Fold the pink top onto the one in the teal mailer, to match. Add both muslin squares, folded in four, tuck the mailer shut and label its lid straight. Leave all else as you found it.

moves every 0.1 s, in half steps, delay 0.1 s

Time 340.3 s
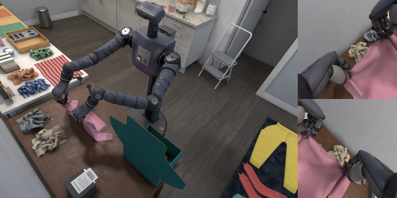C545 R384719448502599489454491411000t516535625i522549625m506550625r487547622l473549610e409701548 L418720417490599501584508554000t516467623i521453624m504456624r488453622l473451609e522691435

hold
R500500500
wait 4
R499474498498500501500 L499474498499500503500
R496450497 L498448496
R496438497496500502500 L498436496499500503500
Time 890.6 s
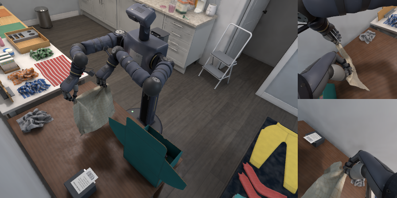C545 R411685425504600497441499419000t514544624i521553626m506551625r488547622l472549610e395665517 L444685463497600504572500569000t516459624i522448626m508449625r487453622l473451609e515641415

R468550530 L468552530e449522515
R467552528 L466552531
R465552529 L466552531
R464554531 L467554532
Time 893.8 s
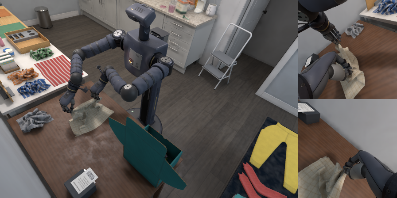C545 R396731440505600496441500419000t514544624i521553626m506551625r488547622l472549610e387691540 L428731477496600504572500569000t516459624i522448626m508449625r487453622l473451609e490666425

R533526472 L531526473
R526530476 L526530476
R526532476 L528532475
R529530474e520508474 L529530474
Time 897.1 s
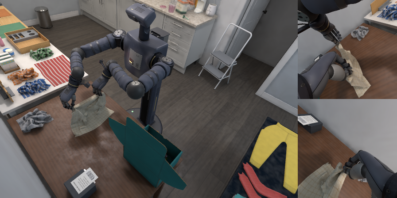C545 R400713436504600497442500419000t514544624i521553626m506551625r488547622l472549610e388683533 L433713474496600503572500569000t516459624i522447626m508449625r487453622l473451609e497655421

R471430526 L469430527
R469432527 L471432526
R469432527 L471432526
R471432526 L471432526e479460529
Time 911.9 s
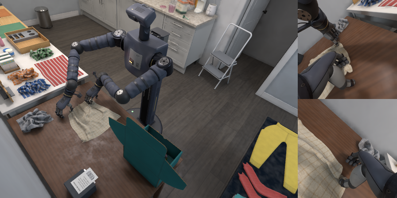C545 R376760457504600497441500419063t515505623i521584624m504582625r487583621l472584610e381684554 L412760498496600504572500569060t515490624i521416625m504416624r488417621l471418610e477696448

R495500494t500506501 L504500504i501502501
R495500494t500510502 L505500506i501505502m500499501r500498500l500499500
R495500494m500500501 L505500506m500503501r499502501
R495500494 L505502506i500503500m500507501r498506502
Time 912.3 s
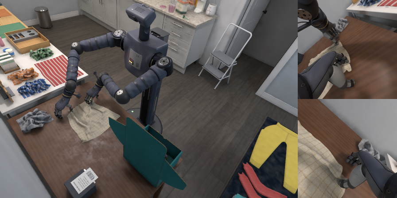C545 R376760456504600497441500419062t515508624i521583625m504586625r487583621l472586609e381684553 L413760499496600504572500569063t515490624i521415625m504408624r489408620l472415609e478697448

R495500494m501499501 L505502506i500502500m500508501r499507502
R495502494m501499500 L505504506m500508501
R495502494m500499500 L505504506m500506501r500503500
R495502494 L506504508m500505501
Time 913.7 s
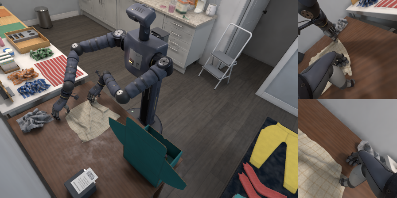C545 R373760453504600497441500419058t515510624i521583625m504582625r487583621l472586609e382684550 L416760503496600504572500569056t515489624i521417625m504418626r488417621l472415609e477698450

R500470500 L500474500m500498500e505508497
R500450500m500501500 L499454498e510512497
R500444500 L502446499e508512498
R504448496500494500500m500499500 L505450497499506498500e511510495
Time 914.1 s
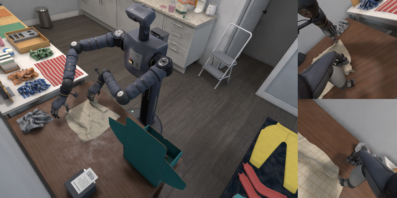C545 R372753453504600497441500419060t515509624i521584625m504585625r487584621l472587609e381681551 L416753502496600504572500569058t515490624i521417625m504416626r488416621l472414609e478699449

R512462492500482500500 L511462490499518498500e521512480
R517470485500474500500 L515472481497528499500e529502465
R519474484501470502500 L519474479497530499500
R521472483501470502500 L518472482498532501500
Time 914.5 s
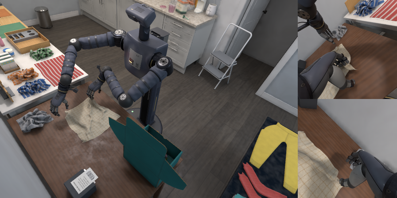C545 R376744450504600498456500410060t515509624i521584625m504584626r487584621l472587609e380675551 L419745499498600503583500555059t515490624i521417625m504416626r488416621l472414609e484700443

R520474486501470502500 L519472484498532501500
R519472484499470503500 L519474484497532499500
R519472484499470503500 L518474482499532498500
R519472484501470502500 L518474482499530498500
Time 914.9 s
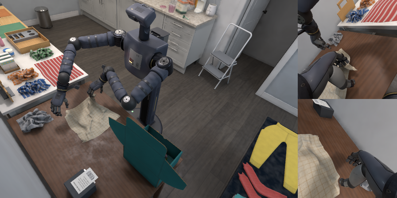C545 R380738447502600499477499403060t515509624i521584625m504584626r487584621l472587609e380672549 L423739495499600502594500534059t515490624i521417625m504416626r488416621l472414609e490694433

R520474486501470502500 L520472481499530498500
R520474486501470502500 L521472483497532499500
R520474486501470502500 L518474482497532499500e529464465
R520478486501470502500 L518478482499532498500
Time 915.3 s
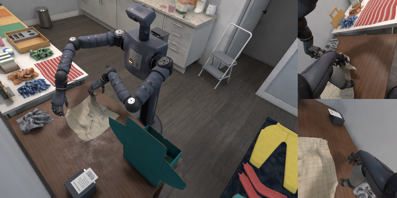C545 R384732443501600500500500400060t515509624i521584625m504584626r487584621l472587609e380671546 L427733491500600500599500511059t515490624i521417625m504416626r488416621l472414609e496688426

R521488483501468502500 L518488482500532500500
R521498483500466500500e509506478 L520498481500532500500
R521502483500466500500 L520500481500532500500
R521500483500468500500 L520500481500532500500
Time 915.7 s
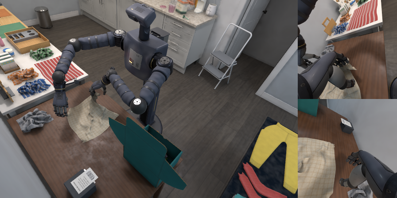C545 R388731440500600500521500402060t515509624i521584625m504584626r487584621l472587609e382671542 L431731488500600500599500489059t515490624i521417625m504416626r488416621l472414609e502684421

R521500483500468500500 L521500483500534500500
R520500486500466500500 L521502483499534498500
R521500485500466500500 L520502481501532497500
R521500483500468500500 L520500481502532499500
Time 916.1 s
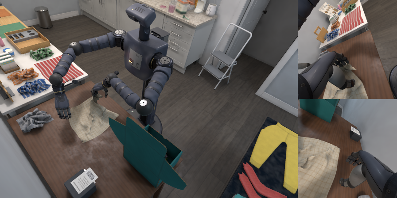C545 R393731436500600501548500412060t515509624i521584625m504584626r487584621l472587609e386675534 L436732484501600499592499462059t515490624i521417625m504416626r488416621l472414609e512680415

R521500483498468501500 L520498481500532500500
R521500483500466500500 L520500481500534500500e525474487
R521500483500466500500 L520500481500534500500
R518500487500474500500 L515500486500526500500
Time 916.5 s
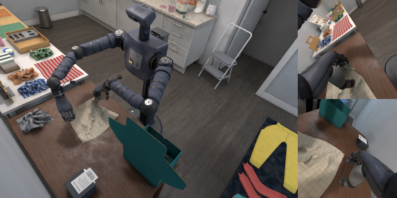C545 R397731432500600500568500427060t515509624i521584625m504584626r487584621l472587609e391677525 L440731479500600499580499440059t515490624i521417625m504416626r488416621l472414609e518675412

L508500494500514500500
L502500499
R498500501500500500500
hold
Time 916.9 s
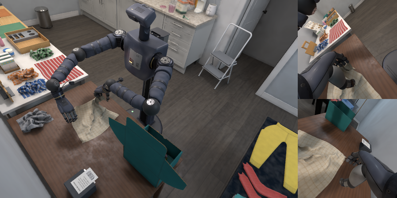C545 R398731432500600500572500430060t515509624i521584625m504584626r487584621l472587609e393677523 L441731478500600499576499435059t515490624i521417625m504416626r488416621l472414609e519674412

hold
hold
L497502504
L482510518
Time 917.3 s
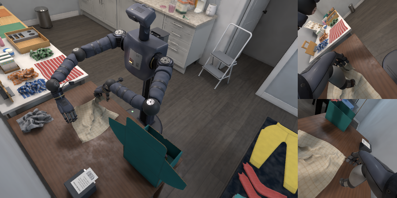C545 R398731431500600501572500431060t515509624i521584625m504584626r487584621l472587609e393677523 L440732479500600499576499435059t515490624i521417625m504416626r488416621l472414609e519675412

L465520533
L455524540
L454524541501498502500
L454524541
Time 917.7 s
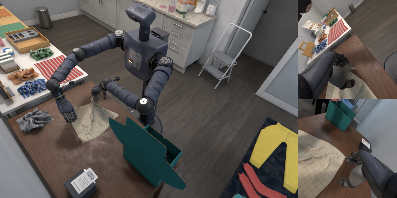C545 R398731432500600501572500430060t515509624i521584625m504584626r487584621l472587609e393677523 L432736487501600500577499436059t515490624i521417625m504416626r488416621l472414609e508679417

L457524540
L462528535e454514528
L466532531
L467534528
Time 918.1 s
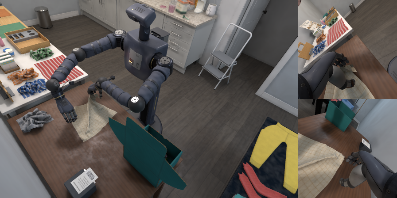C545 R398731432500600501572500430060t515509624i521584625m504584626r487584621l472587609e393677523 L423743494500600500577500436059t515490624i521417625m504416626r488416621l472414609e497683423

L469534527
L470532529
L471530528
L484520517
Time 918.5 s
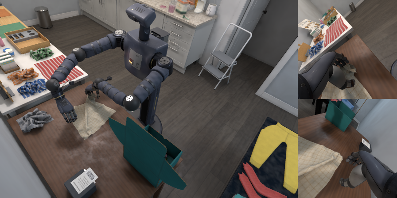C545 R398731431500600501572500430060t515509624i521584625m504584626r487584621l472587609e393677523 L417749500500600500577500436059t515490624i521417625m504416626r488416621l472414609e492687428

hold
L501500497
hold
L500500500
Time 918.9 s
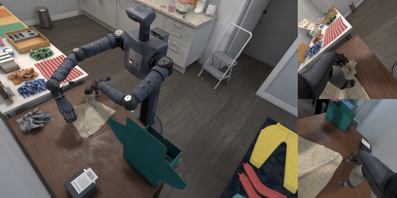C545 R398731431500600501572500430060t515509624i521584625m504584626r487584621l472587609e393677523 L416751501500600500577500436059t515490624i521417625m504416626r488416621l472414609e490689430

hold
Li500491500m500511500r500487500l501500501
Li500483498r499482499
Li500482497r499482498l500498500
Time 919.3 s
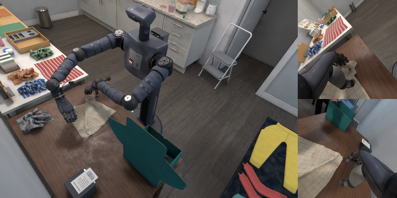C545 R398731432500600501572500430060t515509624i521584625m504584626r487584621l472587609e393677523 L416751501500600500577500436059t515490624i521408625m504424626r487405622l473413610e490689430

Li500486497r499486497l500498499
Lm500501500r500489498
Li501495500r500492499
Li501496500r500494499
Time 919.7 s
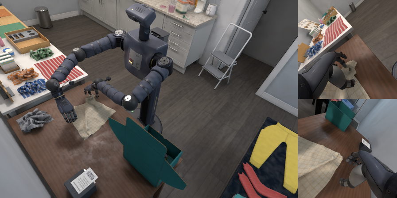C545 R398731432500600501572500430060t515509624i521584625m504584626r487584621l472587609e393677523 L416751501500600500577500436065t515490624i521393622m504427625r487389619l473411609e490689430

Li501495499r500494499
Li500493498r500495499
Li500493497
Li500494498
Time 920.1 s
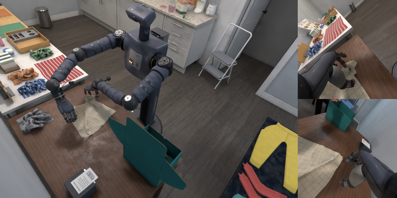C545 R398731431500600501572500430060t515509624i521584625m504584626r487584621l472587609e393677523 L416751501500600500577500436069t515491624i522386620m504427625r487382618l473411609e490689430

hold
hold
R502516508500504500500 L508500489502492499500i499523506m500489500r501520504l500502500
R503534519502508499500e487512522 L513500478504486498500r501523504
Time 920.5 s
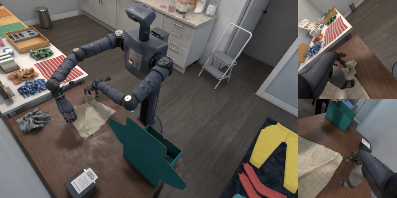C545 R398731432500600500572500430060t515509624i521584625m504584626r487584621l472587609e393677523 L416751501500600500577500436070t515490624i522384620m504427625r487383618l473411609e490689430

R503544523501510497500e485518528 L518500473504484498500i499519504
R504542521501510497500e488518526 L518500473504484498500i500514500r500513500
R504542521503510496500 L517500476504484498500t500496500i500502500m500500499r500512500
R503542519503510496500 L517502476504482498500t501485499i500504500m500503499
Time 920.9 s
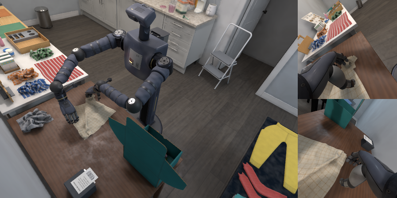C545 R399742437502600502566500424060t515509624i521584625m504584626r487584621l472587609e390682529 L420751494501600503585501448061t515490624i521412625m504417625r488411621l473413609e497690426

R504542521501510497500 L519502475504482498500t500501500i500504500m500499500r500504500
R503542519502510499500 L517504476501484497500r500502500
R502542513 L512514483r500501500
R500542504 L507528492
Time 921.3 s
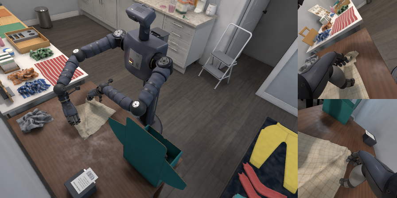C545 R400751440504600503561500420060t515509624i521584625m504584626r487584621l472587609e389687533 L423752490502600505590500457059t515490624i521415625m504416625r488415621l473413609e503692423

R500544500 L506536495500500500500
R502540499 L506534495
R502524499 L503520496
R500506500
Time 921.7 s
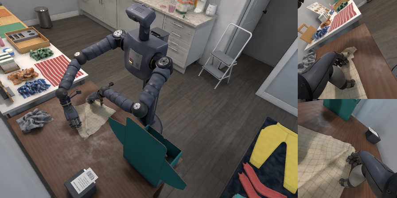C545 R400759440504600503561500420060t515509624i521584625m504584626r487584621l472587609e392691532 L424759489502600505590500457060t515491624i521416625m504416625r488416621l473413609e505695424

L501500502
hold
hold
R500504500 L500502500
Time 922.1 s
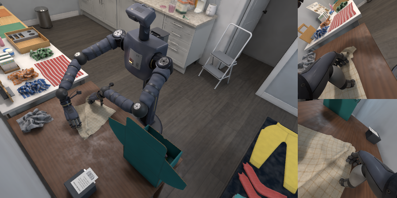C545 R400759441504600503561500420060t515509624i521584625m504584626r487584621l472587609e391691532 L425759489502600505590500457060t515491624i521416625m504416625r488416621l473413609e505696424

R500506500 L500506500
R500506500 L500508500
R500506500 L500508500
L501508502
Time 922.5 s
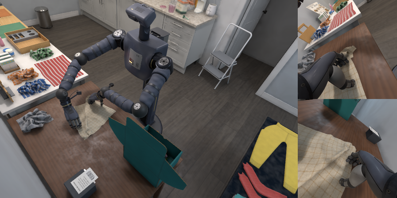C545 R400760440504600503561500420060t515509624i521584625m504584625r487584621l472587609e392692532 L424760489502600505590501457059t515491624i521416625m504416625r488416621l473413609e505696424

R500504500 L501510502
hold
L502508499
L502508499501500497500
hold
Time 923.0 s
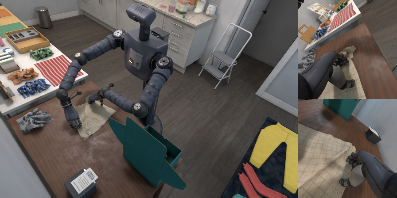C545 R400760440504600503561500420060t515509624i521584625m504584625r487584621l472587609e392692532 L424760489501600505590501457059t515491624i521416625m504417624r488416621l473413609e505697424

Lt500499501m500499502
Li499500500
R499506503 Lm500498502
L502510499
R498508501
Li501500500m500497501
Rm499501501
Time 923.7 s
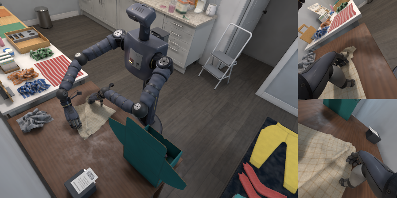C545 R400760440504600502560499420060t515509624i521584625m504584625r487584621l472587609e392692532 L424760489501600505590501457059t515490625i520416625m504417625r488416621l473413609e505697424

R499508503 Lt501500499
Rt500501500
Rm500502501
R498508501 Lm501497501
Lm501496501
Rt500505500i500495500m500497501r500496500l501494500 Lt499495500i500504500m500503501r500504500l500505500
Ri500494500m500496500r500495500 Lt499494500i500505500m500504500r500505500l500506500
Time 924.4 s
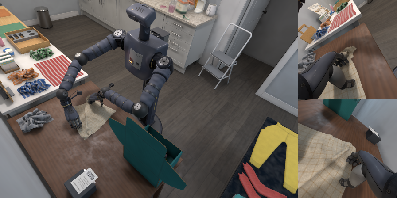C545 R400760440504600502561499420058t515510624i521583625m504583625r487583621l472585609e392692532 L424760489501600505590502457058t515490624i521417625m504417625r488416621l473414609e505697424

Rt500505500m500495500r500495500l500494500 Li500505500m500505500r500505500l500506500
Rt500504500i500495500m500495500r500495500l500494500 Lt500496500i500505500m500505500r500505500l500506500
Rt500504500i500495500m500496500r500495500l500494500 Lt500496500i500505500r500505500l500506500
Rt500504500m500496500r500495500l500494500 Li500505500m500504500r500505500l500506500
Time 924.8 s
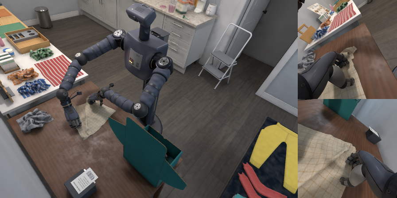C545 R400760440504600502561500420048t515514624i521576625m504578625r487577621l473577609e392692532 L424760489501600505590501457047t515484624i521423625m504421625r488423621l473423609e505697424

Rt500504500i500496500m500496501r500495500l500494500 L502512499t500496500i500505500m500504501r500505500l500506500
R498510501t500505500i500496500m500496501r500495500l500494500 Lt500496500i500505500m500504501r500505500l500505500
Rt500505500i500496500m500496501r500496500l500495500 Li500505500m500504501r500505500l500505500
Rt500505500i500496500m500496500r500496500l500495500 L503510496t501496500i500505500m500504500r500505500l500505500
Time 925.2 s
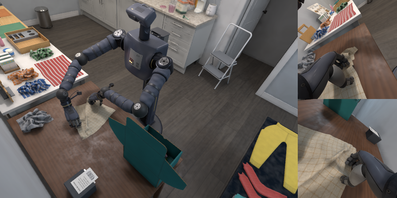C545 R400760440504600502561500420040t515518624i521572625m504574625r487571621l472569609e392692531 L424760489501600505590501457039t515481624i521428625m504425625r488429621l473430609e505697424

Rt500505500i500496500m500496500r500496500l500495500 Lt500496500i500505500m500504500r500505500l500505500
Rt500505500i500496500m500496500r500496500l500495500 L503512496t500496500i500505500m500504501r500505500l500505500
R498508501t499505500i500496500m500496501r500496500l500495500 Lt500496500i500505500m500504501r500505500l500505500
R500508500t499506500i500496500m500496501r500496500l500495500 Lt500496500i500505500m500504501r500505500l500504500
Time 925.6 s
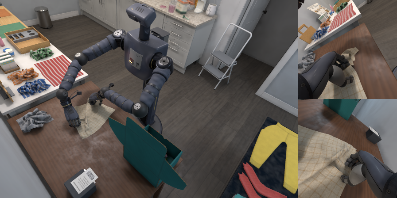C545 R400760441503600503560500420032t515521625i521567625m504569625r487566621l472563609e392692531 L424760489501600505590501457030t515477624i521433626m504430625r488436622l472436609e505697424

Rt500506500i500496501m500496501r500496500l500495500 Lt500496500i500506500m500504500r500505500l500504500
Rt500506499i500496500m500496500r500496500l500495500 L503510496t500496500i500506500m500504500r500505500l500504500
Rt500506500i500495500m500495500r500496500l500495500 Lt500495500i500506500m500504501r500505500l500504500
Rt500506500i500493500r500496500l500495500 Lt500495500i500506500m500504501r500505500l500504500
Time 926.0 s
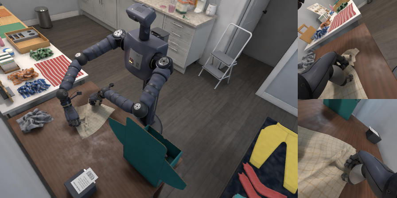C545 R400760440504600503561500420022t515526624i521562626m504563625r487561621l472557609e392692531 L424760489501600505590501457020t515473624i521438626m504436625r488442622l472441609e505697424

Rt500505500m500496501r500496500l501495500 L504512498t500495500i500506499m500504500r500505500l500505500
Rt500507500i500494500m500496501r500496500l501495500 Lt500495500i500507499m500504500r500505500l500505500
Rt500507499i500493499m500495500r500496500l500495500 Lt500495500i500506500m500504501r500505500l500505500
R498508501t499507499i500493499m500495500r500495500 Lt500495500m500503501r500505500l500505500
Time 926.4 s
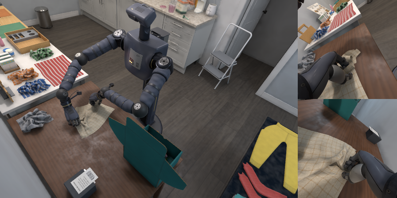C545 R400760440504600503561500420011t516531625i521556626m504558625r487556621l473552609e392692531 L424760489501600505590501457010t515468624i521445625m504441624r488447622l472446609e505697424

Rt499507500i500493499m500495500r500495500l500498500 L501510497t500495500i500505500m500504501r500505500
Ri500495499m500496500r500495500 Lt500495500i500506499m500504501r500504500
Rt499505500i500496499m500496500r500495500 Lt500494500m500504501
Rt499502499m500495500r500496500 Lt500493500m500504501
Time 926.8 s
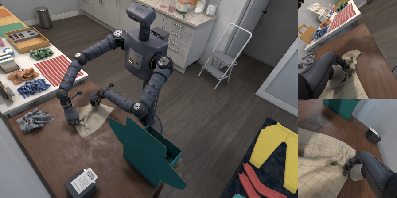C545 R400760441504600503561500420001t516536625i521550626m504552625r487550622l472549609e392692531 L424760489501600505590501457001t515464625i522449626m504446625r488452622l472451609e505697424

Rm500495500 Lt500497499m500505500
Rt500505499i499498500m500500499 Lt502481493i498511496m500504498
Rt501521493i499491496m500498498 Lt504465483i497520490m500508495
Rt504536484i498483492m501494496 Lt507454473i496526486m501511493
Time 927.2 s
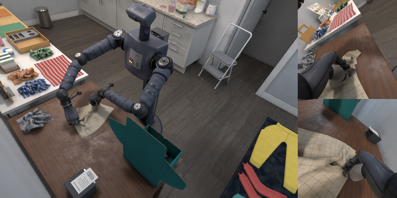C545 R400760441504600503561500420000t515536625i521550626m504551625r487547621l472549609e392692531 L424760489501600505590501457000t515463625i521450626m504449625r488453622l472451609e505696424

Rt506545474i497476487m501489494 L501508497m501511494
Rt506543475 Lt506457474
L499510498
R500508500
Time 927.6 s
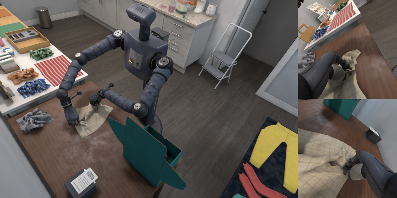C545 R400760441504600503561500420000t514540624i522551626m503550625r487547621l472549609e392692531 L424760489502600505590501457000t515461625i522450626m506450624r488453622l472451609e505696424

hold
hold
R498510501
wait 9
L501510497
hold
hold
hold
R497494499 L502494499499500498500
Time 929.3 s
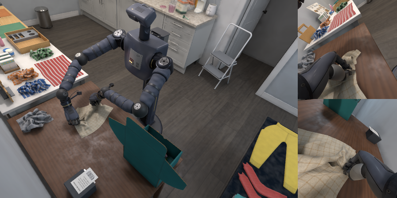C545 R400760441504600503560500420000t514540624i522551626m503550625r487547621l472549609e392692532 L424760489502600505590501457000t515460625i522450626m506450624r488453622l472451609e505697424

R495478498502498499500 L504476498499502498500
R494462496 L504462498500504500500
R495458498500498500500 L504458500500504500500
R496456497500498500500 L507460501499504498500
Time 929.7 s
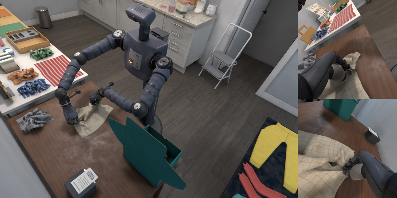C545 R399755440504600503561500421000t514540624i522551626m503551625r487547621l472549609e391689532 L425755489502600505590500456000t515460625i522450626m506450624r488453622l472451609e505693422

R496460497502496499500 L504462500499504498500
R497478499 L502476499
hold
R500500500
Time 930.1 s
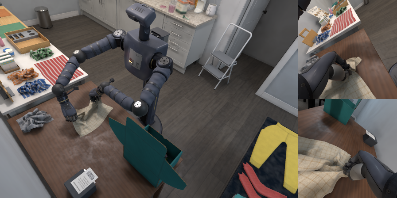C545 R398748440504600504563501422000t514540624i522551626m503551625r487547621l472549609e390687531 L426748489503600504589499454000t515460625i522450626m506450624r488453622l472451609e505689421

hold
R498496501 L501498502500502500500
R491478500498498501500 L504478503500506500500
R481456498498494501500 L505458502500510500500
R477446498500492500500 L507448501500512500500
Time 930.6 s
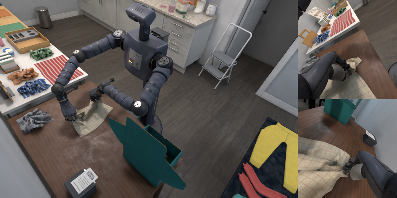C545 R397746440504600504563500423000t514540624i522551626m503551625r487547621l472549609e390686531 L426746489503600505588499452000t515460625i522450626m506450624r488453622l472451609e504688421

R477444498499492498500e495468491 L508446503501514502500e499460489
R478446500500492500500 L508446503501514502500
R478446500500492500500 L508448503500512500500
R481450498500494500500 L507450501500510500500
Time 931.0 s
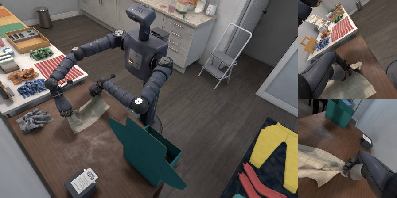C545 R392735440504600503568500427000t514540624i522551626m503551625r487547621l472549609e389680530 L428735489503600504583500443000t515460625i522450626m506450624r488453622l472451609e504680418

R484454499500496500500 L505452502500508500500
R487454497500496500500 L505454502500508500500
R487454497500494500500 L505454502500508500500
R487454497 L505454502500506500500
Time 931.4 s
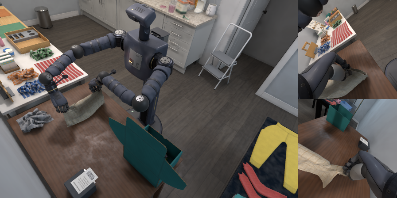C545 R388723439504600503571500430000t514540624i522551626m503551625r487547621l472549609e389673527 L429723490503600504578500437000t515460624i522450626m506450624r488453622l472451609e504673417

R487454497500496500500 L505456502499506498500
R486454498500496500500 L505454502502508499500
R488458499500496500500 L505458502500508500500
R493474499 L503474501
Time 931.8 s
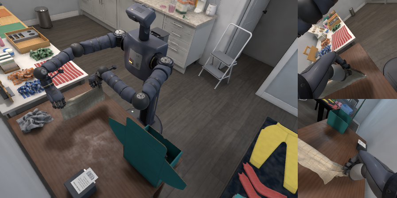C545 R385714439504600503573500432000t514540624i522551626m503551625r487547621l472549609e390670524 L430714490503600504575500434000t515460624i522450626m506450624r488453622l472451609e504670417

R497490499500498500500
hold
R500500500
hold
